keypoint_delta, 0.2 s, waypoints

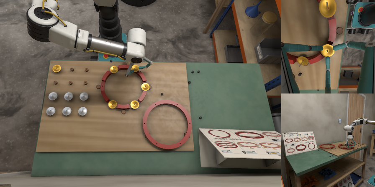R 25 996 492, 0 100 0, 50 0 87, 35, tips 0 -24 166, 20 11 167, -22 11 166. Base. Camera 1020, 5 94 33, 100 -6 0

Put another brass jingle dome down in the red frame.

R500508500507500512492500487t500504498i497498499m502497499
